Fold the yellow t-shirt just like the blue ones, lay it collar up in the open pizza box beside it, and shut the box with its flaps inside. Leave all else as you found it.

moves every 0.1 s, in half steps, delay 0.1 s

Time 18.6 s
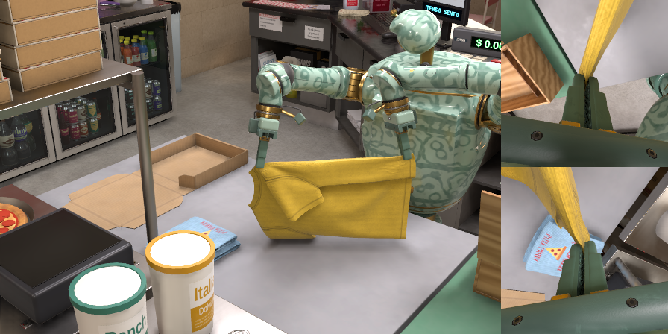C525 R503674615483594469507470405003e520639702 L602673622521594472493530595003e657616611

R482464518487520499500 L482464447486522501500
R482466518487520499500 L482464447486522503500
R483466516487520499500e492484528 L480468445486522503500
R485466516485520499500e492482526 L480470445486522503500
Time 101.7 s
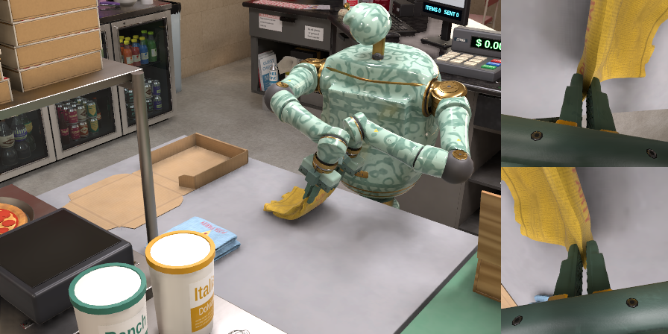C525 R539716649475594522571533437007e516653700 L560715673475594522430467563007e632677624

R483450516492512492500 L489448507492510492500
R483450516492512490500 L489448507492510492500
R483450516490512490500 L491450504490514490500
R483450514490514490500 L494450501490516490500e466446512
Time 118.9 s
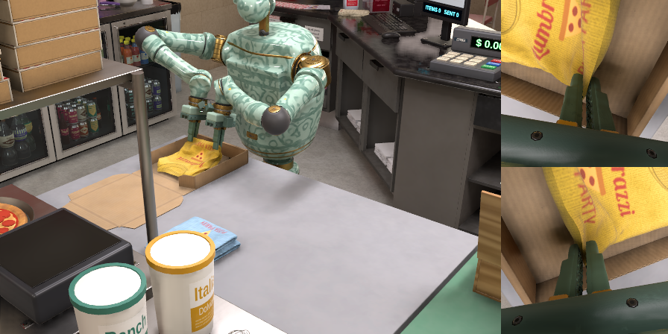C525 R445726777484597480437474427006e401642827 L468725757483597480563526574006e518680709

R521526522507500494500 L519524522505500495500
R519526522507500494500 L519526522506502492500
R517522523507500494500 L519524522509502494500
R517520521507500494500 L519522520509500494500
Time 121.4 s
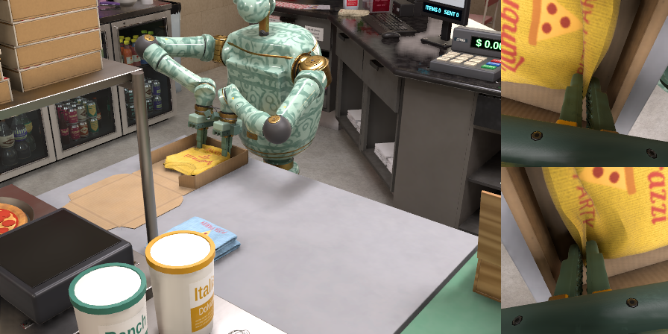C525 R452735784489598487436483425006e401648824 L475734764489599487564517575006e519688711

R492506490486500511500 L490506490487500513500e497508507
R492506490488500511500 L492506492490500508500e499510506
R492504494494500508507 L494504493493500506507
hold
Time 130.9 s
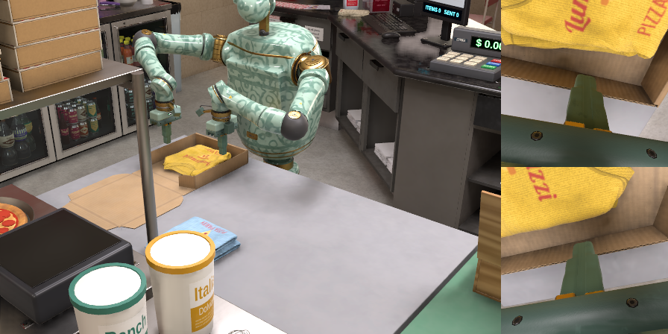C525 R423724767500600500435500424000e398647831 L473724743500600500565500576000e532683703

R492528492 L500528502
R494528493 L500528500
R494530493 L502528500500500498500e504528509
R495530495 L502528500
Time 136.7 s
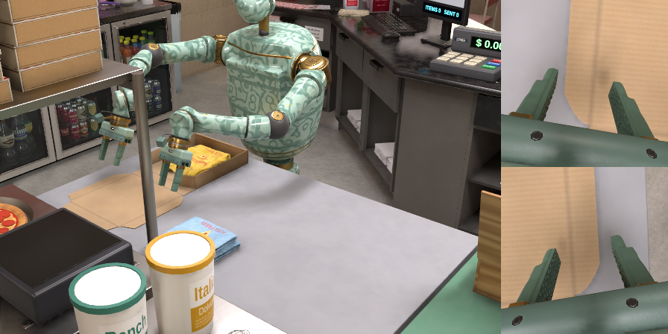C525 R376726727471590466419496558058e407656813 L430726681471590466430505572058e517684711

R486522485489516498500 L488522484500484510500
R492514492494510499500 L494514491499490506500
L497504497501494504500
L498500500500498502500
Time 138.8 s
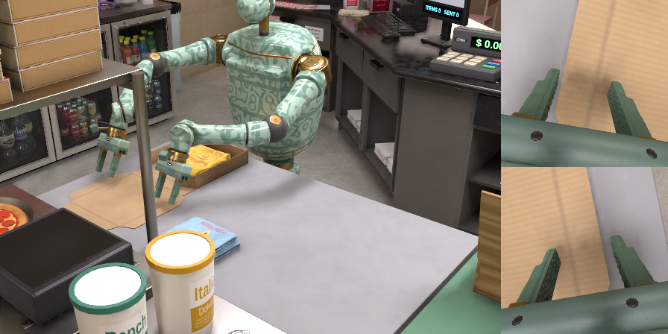C525 R374735725473588462424505565055e408663812 L427733678466588467424496565055e517688712

R500518500497500497500 L504518499503500503500
R500516500497500497497 L502514500503500503497
R500512500497500497500 L500512500503500503500
R500508500498500498500 L502508500
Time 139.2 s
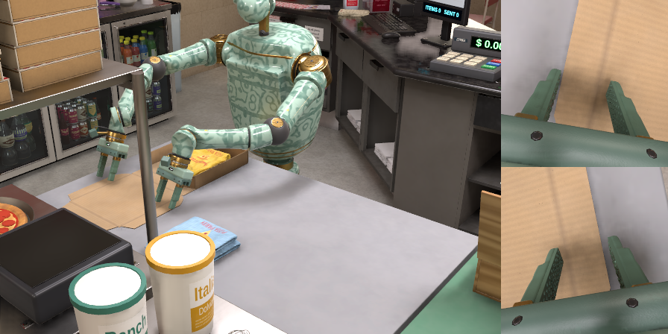C525 R373738724475588460424508565052e408666812 L428737678464588469424492565052e518690712

R500506502 L502504500
L500502502
hold
L500500502
L500500502502500502500
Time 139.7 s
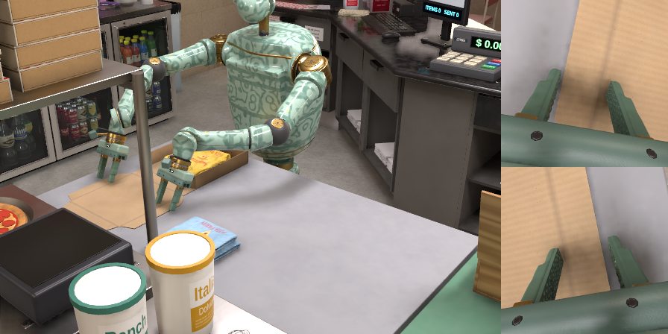C525 R373739724475588460425508565052e408667812 L428738678464588469424492565053e518690712

hold
hold
R502500500 L500500502500500500500
R503500497 L498500502
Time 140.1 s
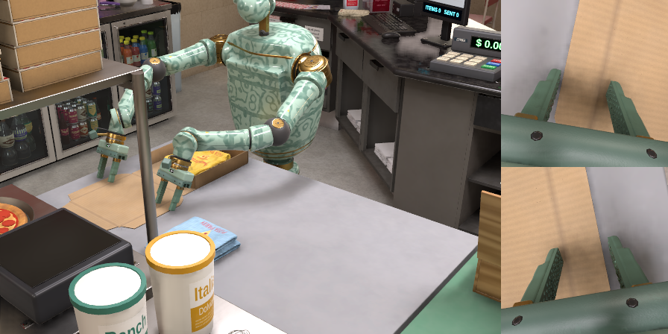C525 R373739724475588460425508565052e408667812 L428738678464588469424491565053e518690712

R505498497
R505498497 L497498505
R505498497 L495498505
R505500497
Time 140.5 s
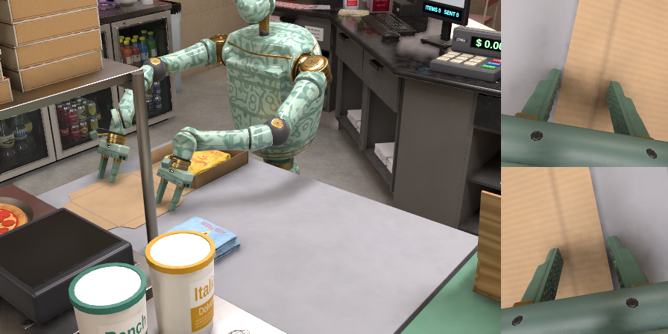C525 R374739724475588460424508565052e408667811 L427738678464588469424492565053e518690713

R505500497 L498496502
R505500497
R505500497 L497496505
hold
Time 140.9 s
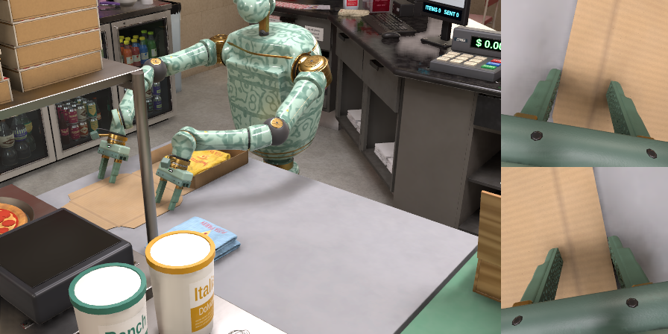C525 R375739723475588460425508565052e409667811 L427738678464588469424492565053e517690713

hold
R505498497500498500500 L497498503500500500500
R505498497500498502500 L497496503497500497500
R505496497503500505500 L497494505494502493500
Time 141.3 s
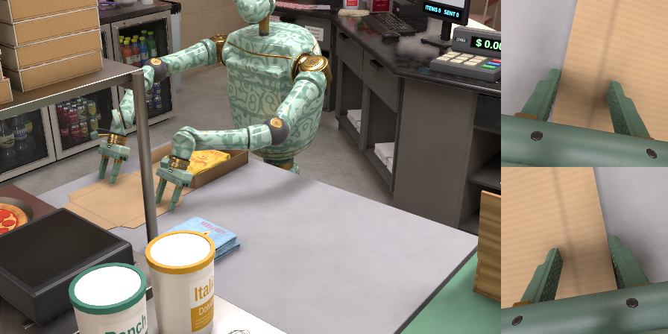C525 R375740723474588461424506565052e409667810 L427738678465588468424494565053e517690713

R506494499508500508500 L497494507492502492500
R507494496510500510500 L497494505490500490500
R507494496509500512500e518490480 L497492505490500490500
R507494496509500512500e518488480 L495492505491500488500
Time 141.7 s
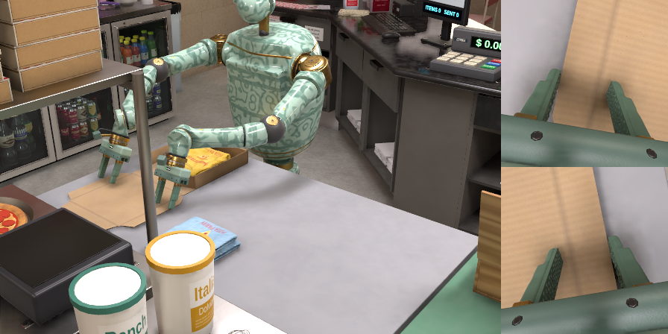C525 R375739723467588467424496565052e412666807 L426737679472588462424504565052e513688715

R502494500511500512500 L500494500489500488500
R502496500511500512500 L498496502489500488500
R502494500511500512500 L500494502489500488500
R502494500511500512500 L498492502489500488500
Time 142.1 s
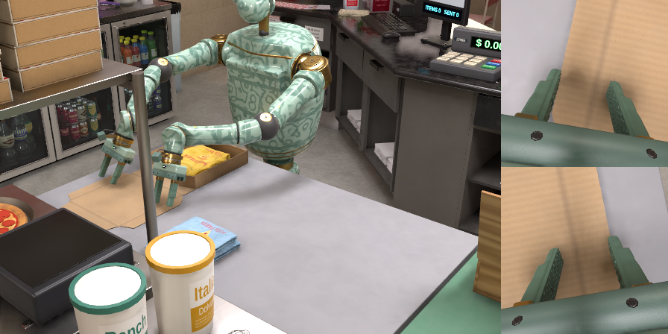C525 R376738722459587474425484564052e416665803 L426736679480587455425516564052e509687718

R504494499511500512500 L500494502489500488500
R502494500509500512500 L498496502489500488500
R502494500509500512500 L498496502491500488500
R502496500508500508500 L498494502494500491500
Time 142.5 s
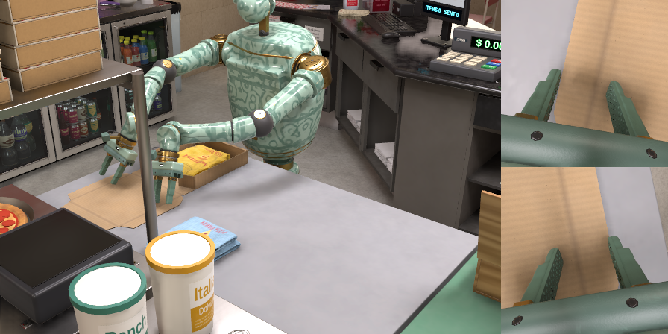C525 R376737722451585480427473563052e420666799 L426735679488585449427527563052e504685721

R504498499505500505500 L500496502495500495500
hold
hold
hold
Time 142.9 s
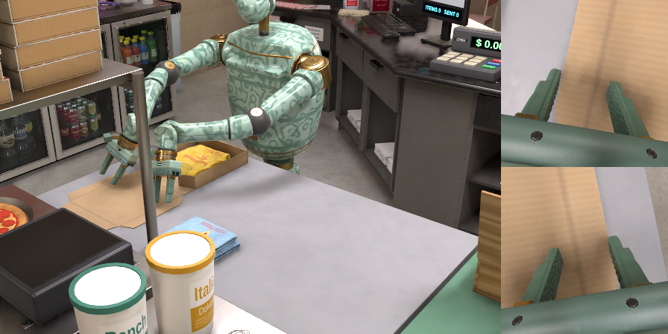C525 R376737722449584482428470562052e421666798 L426735679490584447427530562052e503685722

R498494502498500498500e490500508 L502494502502500502500
R499490504495500495500 L502490502503498503500
R495484507489500488500 L507482503508496506500
R494478510484500483497 L510476506512496510497
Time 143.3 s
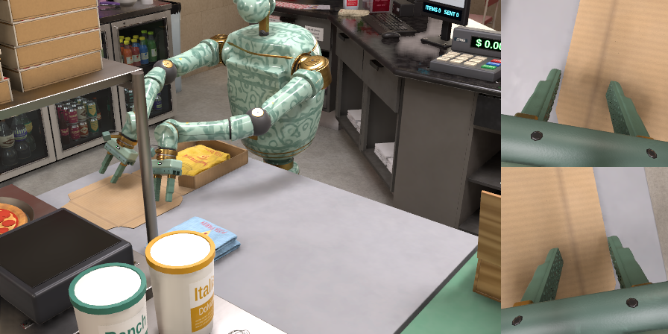C525 R376735723453586478426476563052e417665801 L426733680488585449426526562052e504685720

R492478512481500478500 L517470511515496511500
R493480514480500476500 L522470516516496509500
R491484514480500474500 L525470519517498504500
R490488512479498472496 L526470525519500502500
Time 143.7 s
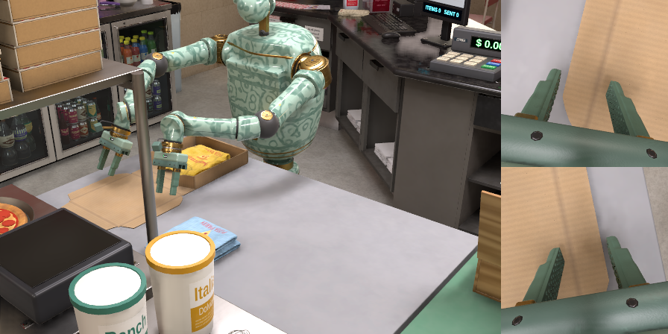C525 R374731725468588466424498565049e408661811 L430727683484590459423514562052e511685715

R490492512481498471500 L533470536518500500500
R493494514482498473500 L537474545518500498496
R492494512484500475500 L538476549518500496500e527494482
R492496512487500476496 L538478551518500496496
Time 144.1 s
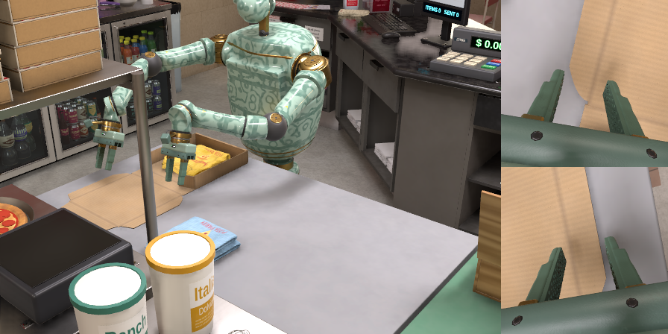C525 R372729727486588454426521563045e403664819 L438721691484594471424507564045e517685711

R494496510487498476500 L538480553518500496500
R496498511485498477500 L538484553518502496496
R496500509485498477500 L541488554518502496500
R498502509484498475496 L543496554517500494496
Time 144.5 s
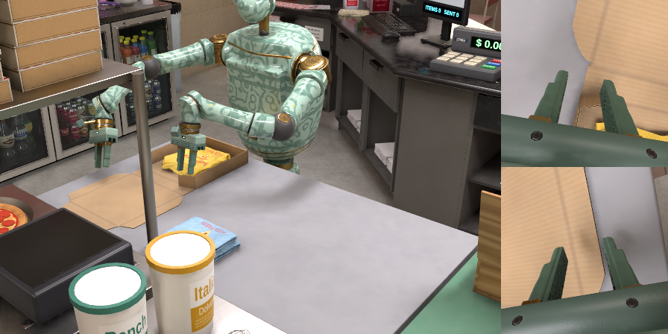C525 R370729729502583445431541559041e401669824 L446718702485597483424500565037e524684707

R500508508484498475500 L543502554515500493500
R500514508485498477500 L540506552514500491496
R502520508485498479500 L537510547512500489500
R503520505488498482500 L532514540510500490500
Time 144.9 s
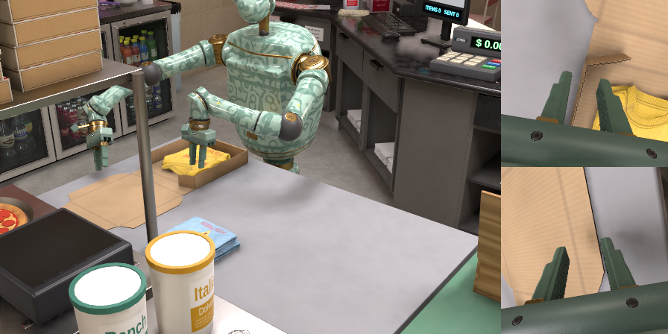C525 R370732731516575436438559553037e401676825 L454719713491599492424499565029e528683705

R503516503492500490500 L523514528506500492500
R500510502495500495500 L514510515503500495500
hold
L503500503
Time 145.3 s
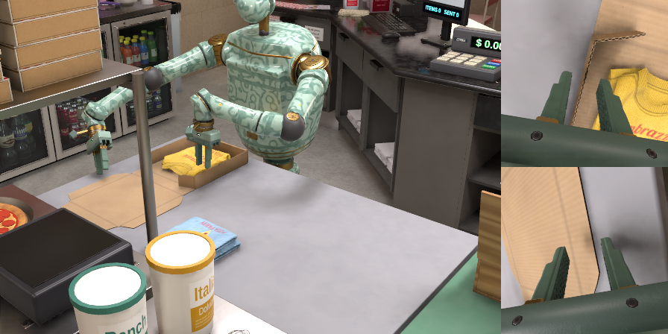C525 R370734731521571433442564550037e403680824 L458722717495600495424500565029e530683704

hold
hold
R502500500 L498506502500500500497
R502502500 L497514503
R502504500 L497522505e496522509
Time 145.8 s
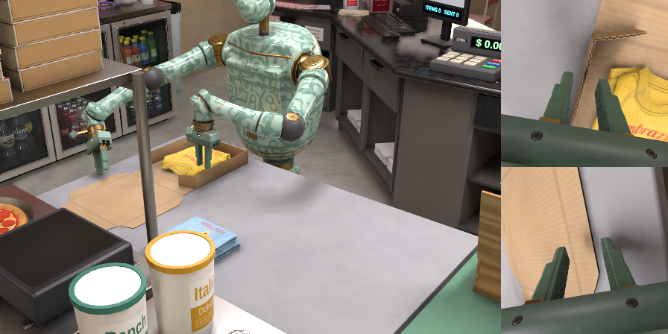C525 R370734731521571433442564550037e403680824 L457723717495600495424500565026e529684705

R504504499 L497528505e496526511
L498530502e500522508
R504502499 L500530502e502522508
L502528502e502522508
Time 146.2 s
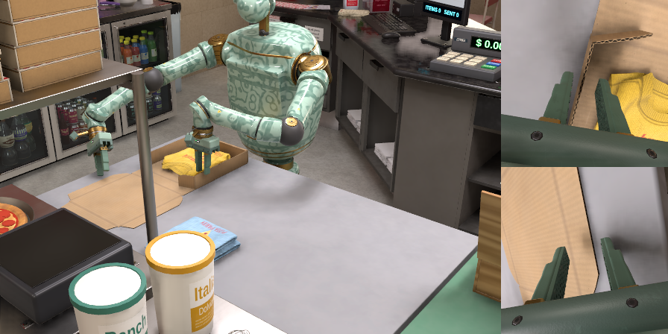C525 R371735731520571433442564550037e403680824 L457729718495600495424500565026e529689706

L502524502
R502500500 L500516500
L500510500
L500504500
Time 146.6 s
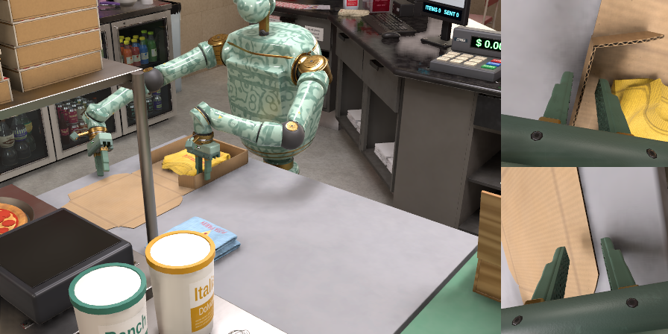C525 R371735731520571433442564550037e403680824 L457733718495600495424500565026e530692708

hold
hold
L502498502500500498496
hold
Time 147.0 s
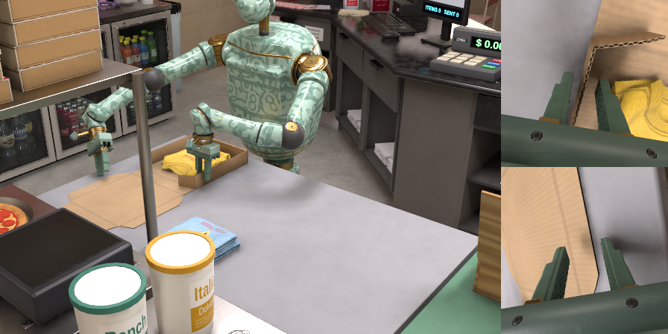C525 R371735731520571433442564550037e403680824 L457734718496600495424500565022e530692708

L500498500500500500496
hold
L500500500500500500496
hold
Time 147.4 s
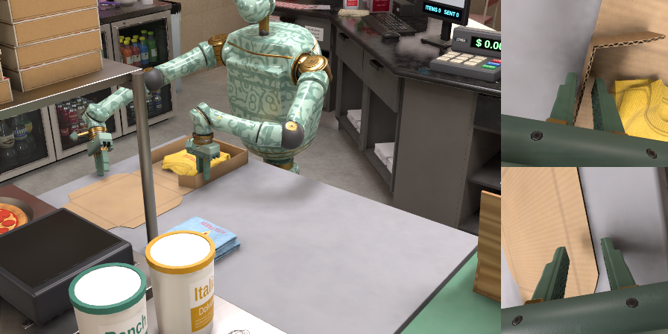C525 R371735731520571433442564550037e403680824 L457734718496600495424500565014e529692708

L500500500500500500496
hold
L502498500500500500497
hold
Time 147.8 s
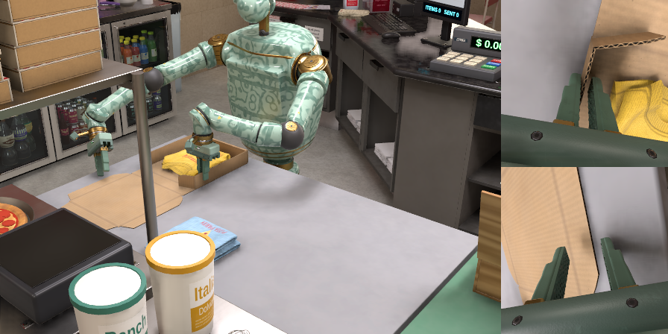C525 R371735731520571433442564550037e403680824 L457734718496600495424500565005e529692708

L500498502500500500497
L500500502
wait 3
L502498500498498500506
L502496500
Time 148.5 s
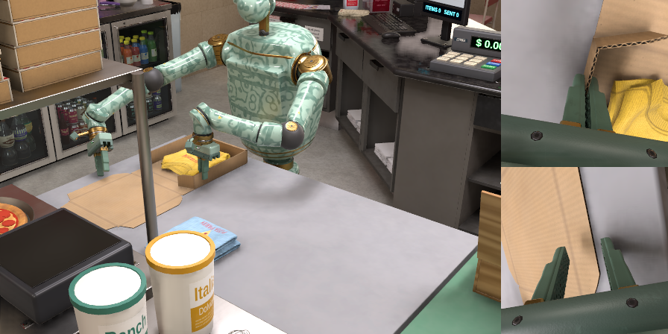C525 R371735731520571433442564550037e403680824 L457734718496600495424500565002e530692707

L500492500497500503500
L500488500495500505500
L502484502493500506500
L502484502493500506500
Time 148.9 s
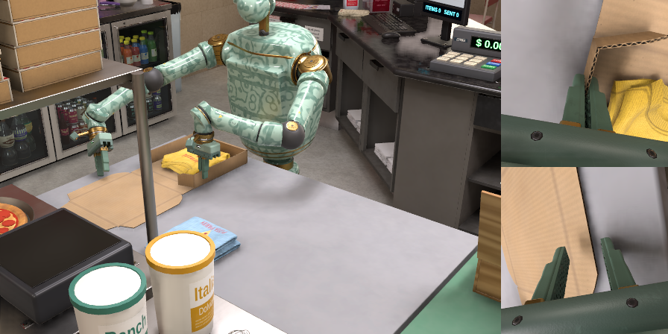C525 R371735731520571433442564550037e403680824 L457732718493600493424500565003e531691707

L500484502493500506500
L500484502493500506500
L503484503493500506500
L503484503493498506500
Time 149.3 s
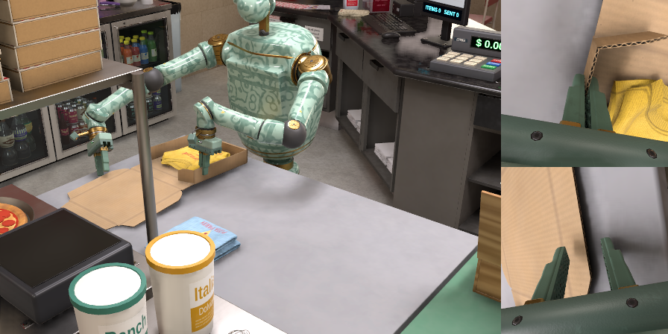C525 R371735731520571433442564550037e403680824 L457729718490599488424500565003e532690706

L502484502
L502486502495500503500
L500490502495500505500
L500494502
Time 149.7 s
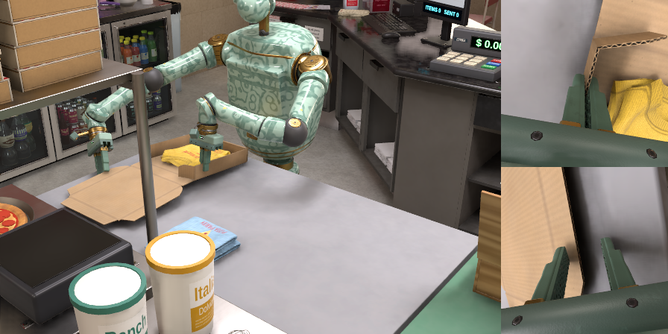C525 R371735731520571433442564550037e403680824 L458726719487598485424500565003e532688705

hold
hold
hold
R503500497500500498500
R507498494
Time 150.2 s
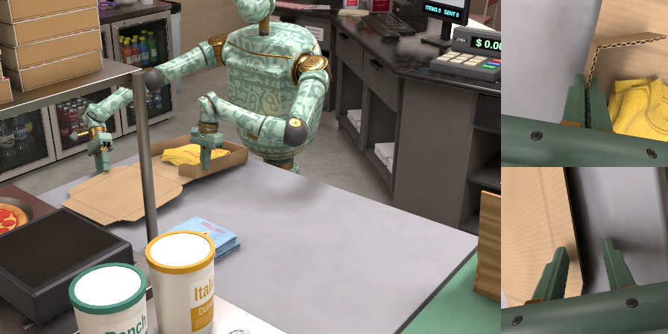C525 R371735731520571433442564550037e403680823 L458726719487598484424500565003e532688705

R510496492
R512494491498500498500
R512494491
R512496491498500498500
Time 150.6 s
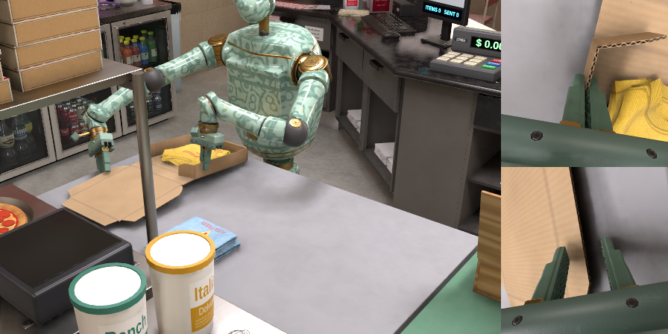C525 R373735729522570432442565549037e403680823 L458726719486598484424500565003e532688705

R514496489497500497500
R514494489497500497496
R510492492500502498500
R505488495500504500496
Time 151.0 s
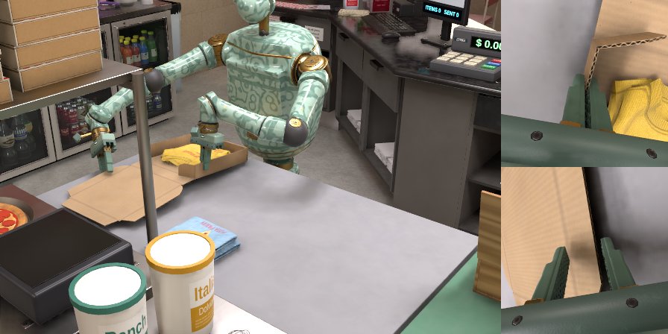C525 R376734726523569431444567549033e404680823 L458726719487598484424500565003e532688705

R503486497500506500496
R503486497502506498496e492484508
R505488497502504498496e496484501
R505488497502502500500
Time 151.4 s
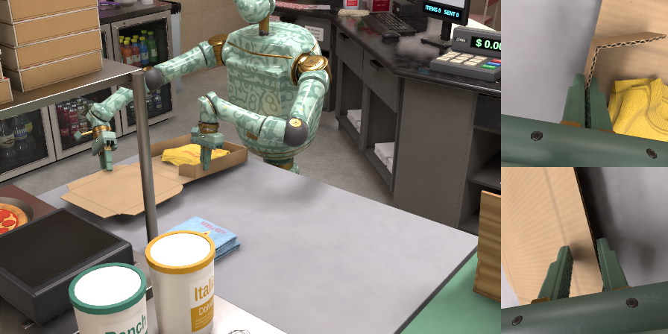C525 R376732726520570431446567552026e402678824 L458726719486598484424500565003e533688705

R507490496502500502496
R507494496503500503500
R509496494503498503496
R509498496
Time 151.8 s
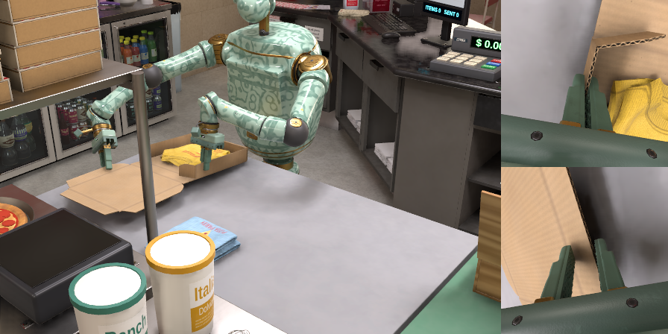C525 R376730725518571432445565553022e402676824 L458726718487598484424501564003e533688705

R510500498502500500496
hold
hold
R504500499503500503500 L497498503500502502507
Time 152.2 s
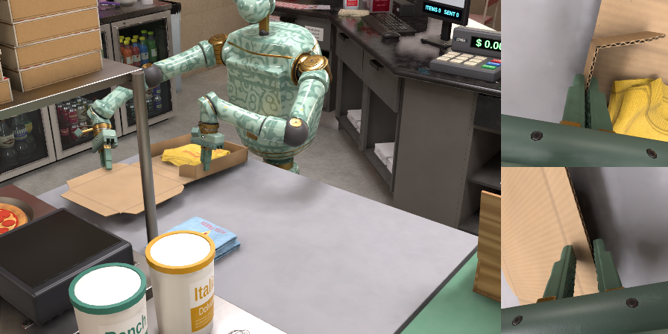C525 R376730725518572433445564554021e402676824 L458726718487598484424501565003e533688705

R498500502506500507500
R497500503510500510500 L497502503502502502500
R497502503516500515500 L496504501502500500500
R498502502519502520500 L498506500502500498500
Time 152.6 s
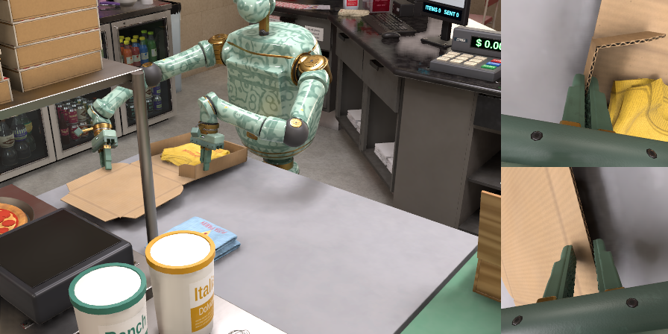C525 R375731726514576436442558556021e402674823 L458726719486598485424499565003e533689705

R498502502521500520500 L500506500502500498500
R498502502521500520500 L500506500503502497500
R498502500521500522500 L500506498503502497500
R500502500521500522500 L500506500501502496500
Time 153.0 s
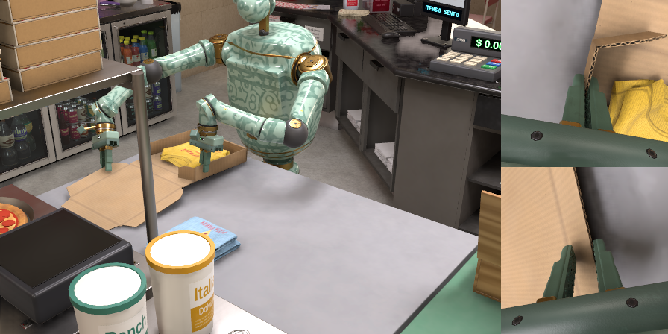C525 R375732726503585447435541563022e403669819 L457728718488598487424499565003e532689706

R500502500521500522500 L500506502501500496500
R502502500521500522500 L500506500503500495500
R502502500521500520500 L500506500
R502504500521500520500 L500506500503502497500
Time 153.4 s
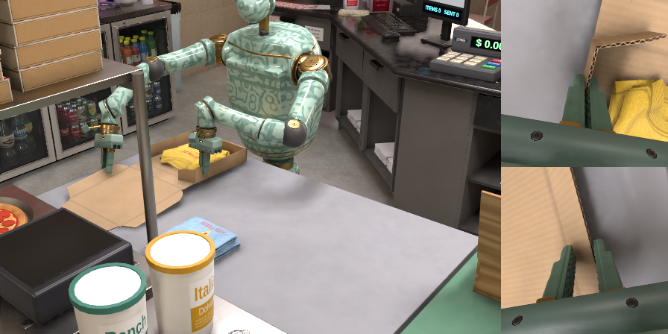C525 R375733726489591460430521568022e407666813 L457729718491599489424500565003e531690706

R502504500521498520500 L500506500
R502502498521498522500 L500506500503500497500e495510505
R503502497521500522500 L500506500503500497500
R503504497521500522507 L500506500503502497500
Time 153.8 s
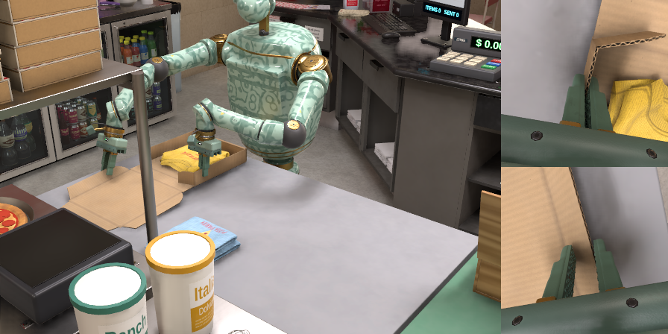C525 R375734725476593473427501569022e413666805 L457731718492599491424500565003e531691707

R504504499518500518500 L500504500502502498500
R502506500516500515500 L500506502503502497500
R502506500510500510500 L500506502503500497500
R502506500505500505507 L500506502503500497500
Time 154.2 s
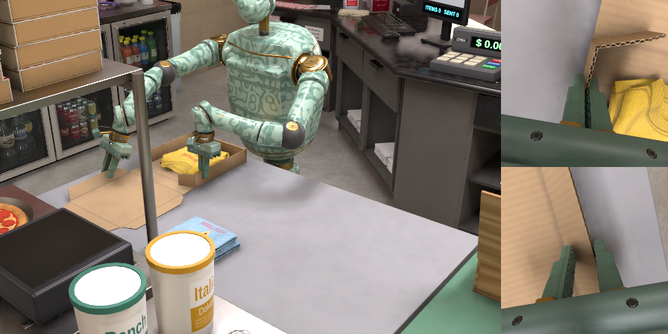C525 R375736725465592484428484568023e421668799 L457733718494600493424500565003e530692707

R500504502
R500502502 L500500502502502500500
hold
hold
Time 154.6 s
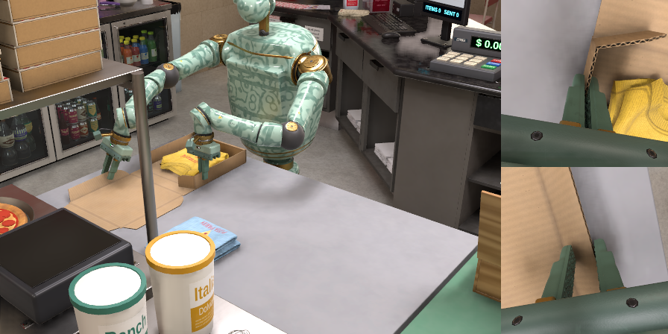C525 R375737725464592485428483568023e421669799 L457734718495600494424500565003e530692708

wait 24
R502500502502500500508
R502498502500498500500
R502498500498498502500
R502498500497498503500
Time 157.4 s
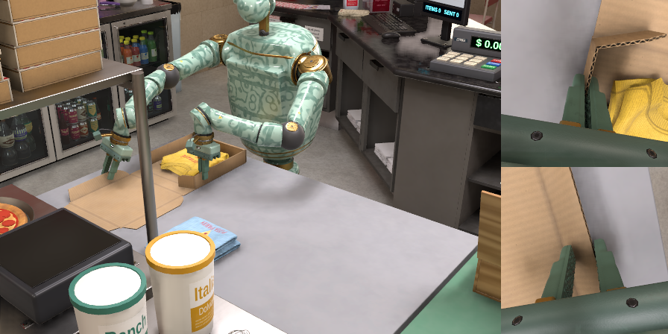C525 R375736725464592484428483567023e420668799 L457734718495600494424500565003e530692708

R504498499495496503510e481480515
R506498499492496502504
R506496499490496502500
R509496496490496502504
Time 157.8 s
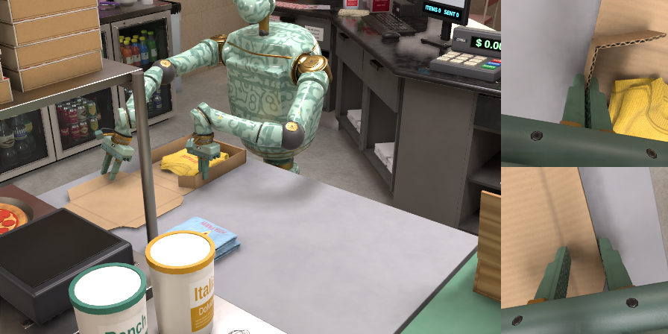C525 R375736725463590479426485566028e416665803 L457734717495600494424500565003e530692707

R511496493490496500505
R511494493491496498500
R515490493491498496497
R516488490490500492500
